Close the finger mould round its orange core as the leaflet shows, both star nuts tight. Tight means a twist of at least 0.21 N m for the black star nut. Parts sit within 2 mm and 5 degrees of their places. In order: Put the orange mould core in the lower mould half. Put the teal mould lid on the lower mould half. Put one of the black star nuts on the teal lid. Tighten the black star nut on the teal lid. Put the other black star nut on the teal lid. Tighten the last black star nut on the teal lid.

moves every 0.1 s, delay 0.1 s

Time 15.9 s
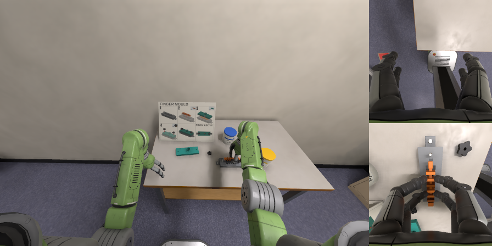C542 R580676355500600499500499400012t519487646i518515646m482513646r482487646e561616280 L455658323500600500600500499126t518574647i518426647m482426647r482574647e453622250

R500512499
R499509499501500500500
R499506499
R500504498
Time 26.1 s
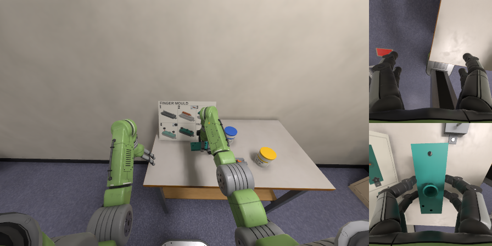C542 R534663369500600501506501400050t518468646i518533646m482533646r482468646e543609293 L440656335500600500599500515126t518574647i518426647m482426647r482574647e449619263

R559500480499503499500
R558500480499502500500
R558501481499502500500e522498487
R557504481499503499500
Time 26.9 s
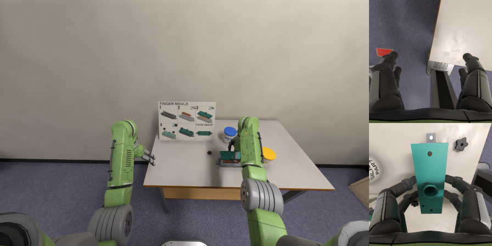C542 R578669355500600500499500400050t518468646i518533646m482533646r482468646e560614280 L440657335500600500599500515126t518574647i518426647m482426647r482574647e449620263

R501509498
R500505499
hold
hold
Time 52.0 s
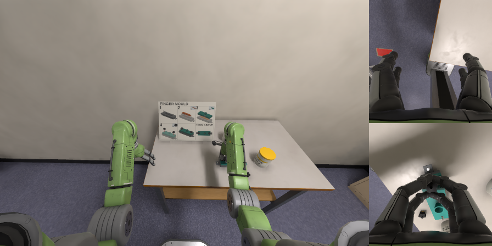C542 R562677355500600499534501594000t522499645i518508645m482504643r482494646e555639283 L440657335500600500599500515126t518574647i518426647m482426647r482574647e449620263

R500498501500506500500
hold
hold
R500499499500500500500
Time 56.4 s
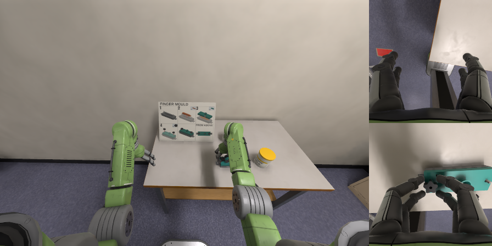C542 R562678355500600500600500496023t519481646i518519647m482519647r482481647e555621278 L440658335500600500599500515126t518574647i518426647m482426647r482574647e449621263

Ri500499500r500501500
R500499499500501500500t500504500i500495500m500495500r500505500
R500499499500502500500
R500499499500504500500t500504500i500495500m500495500r500505500
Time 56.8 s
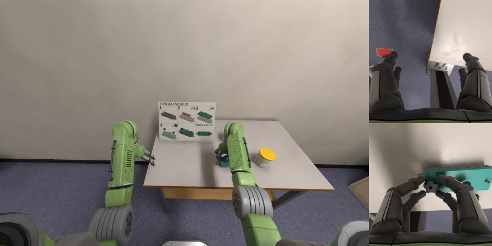C542 R562677355500600500600500495019t519483646i518517647m482517647r482483647e555621278 L440658335500600500599500515126t518574647i518426647m482426647r482574647e449621263

R500500499500506500500t500504500i500495500m500495500r500505500
R500500499500512500500t500504500i500495500m500495500r500505500
R500499499501521500500t500504501i500495500m500499500r500505500
R500499499501534500500t500504501i500495500m500501500r500500499
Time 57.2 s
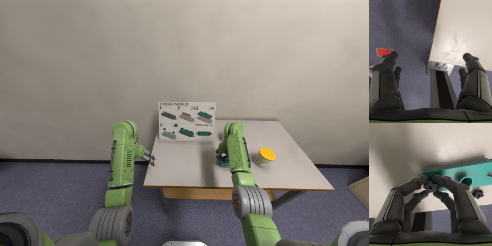C542 R562678355500600500598500480008t519488646i518512647m482513647r482488647e555621278 L440658335500600500599500515126t518574647i518426647m482426647r482574647e449621263

R500499499500547500500t500505500i500495500r500499499
R500499499500555500500t500501500i500495500
R500500499500557500500t500508496i500491496m500489496r500510497
R500500498500557500500t500517491i500479487m500475488r500524489
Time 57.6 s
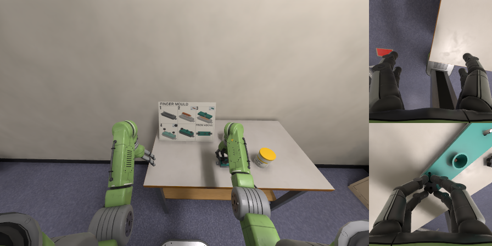C542 R562678355500600500561500421001t519490647i518507647m482514647r482488646e555624278 L440658335500600500599500515126t518574647i518426647m482426647r482574647e449621262

R499499497500557500500t500524486i500469479m500465479r500535480
R498498498500557500500t500523486i500469478m500466478r500532479
R498498500500557500500i500470479m500468479
R499498500500557500500m500470480r500531480
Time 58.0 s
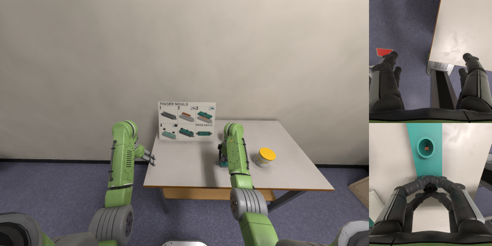C542 R562678355500600500481500402000t519494645i518504645m482506645r482494644e555628279 L440658335500600500599500515126t518574647i518426647m482426647r482574647e449621263

R499498499500557500500
R500498500500558500500
R500498500500558500500
R500498499500557500500
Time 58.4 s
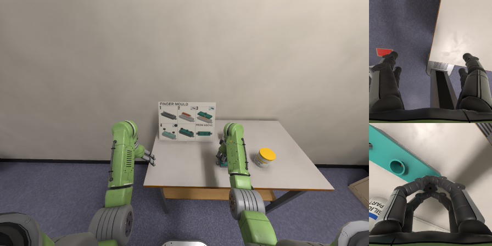C542 R562678355500600500413500450000t519494645i518504645m482506645r482495644e555632280 L440658335500600500599500515126t518574647i518426647m482426647r482574647e449621263

R500498499500557500500
R500498500500557500500
R500498499500557500500
R500498499500557500500
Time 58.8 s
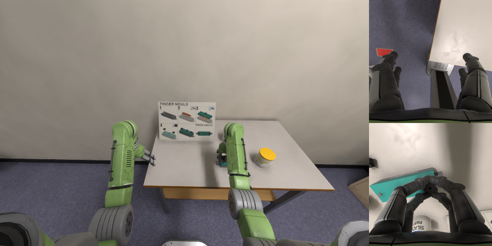C542 R562678355500600499405500532000t519494645i518504645m482506645r482494644e555635280 L440658335500600500599500515126t518574647i518426647m482426647r482574647e449621263

R500498499500558500500
R500498499500558500500
R500498499500557500500
R500498499500557500500
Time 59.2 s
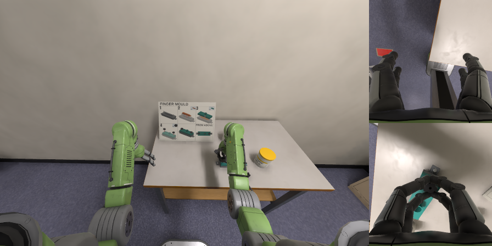C542 R562678355500600500463500593000t519494645i518504645m482506645r482494644e555638281 L440658335500600500599500515126t518574647i518426647m482426647r482574647e449621262

R500498499500557500500
R500498499500550500500
R500498499500538500500
R500498499501523500500
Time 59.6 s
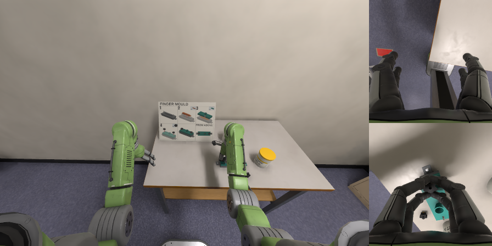C542 R562678355500600499538501592000t519494645i518504645m482506645r482494644e555640282 L440658335500600500599500515126t518574647i518426647m482426647r482574647e449621262

R500498499501509499500t499519490i500474483m500474484r500527484
R500498499500502499500t499515492i500479487m500479488r500522488
hold
hold
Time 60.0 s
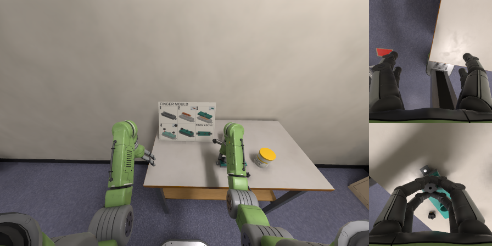C542 R562678355500600500551500586000t519494645i518504645m482506645r482494645e555641282 L440658335500600500599500515126t518574647i518426647m482426647r482574647e449621263

R500498498500499501500t500512494i500482490m500483491r500518490
R500498498500497501500t500501498i500496497m500495497r500505497
R500498499500492500500t500490501i500510501m500508501r500491501
R500498499500487500500t499487502i500514502m500512502r500488502
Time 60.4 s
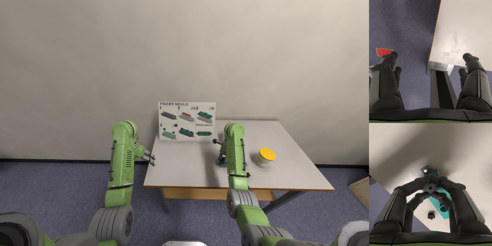C542 R562678355499600500548501588000t519493645i518505645m482507645r482493645e555640282 L440658335500600500599500515126t518574647i518426647m482426647r482574647e449621262

R500498499501474500500t499488502i500516502m500513502r500487502
R501500498500456500500i500514501r500491501
R500500498500445500500t500498500i500505500m500503500r500497500
R500500499500442500500i500501500
